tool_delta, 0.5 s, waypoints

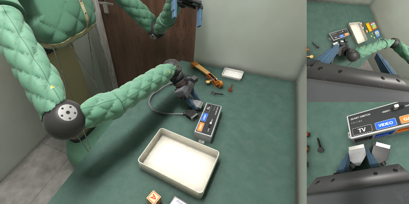R 155 699 726, 53 81 -26, -43 -1 -90, 46. L 112 343 842, -8 63 -77, -86 -44 -27, 110. Camera 725, -5 68 73, 100 7 0

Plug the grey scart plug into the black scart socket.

R498533503500500500490 L500500500500500500500
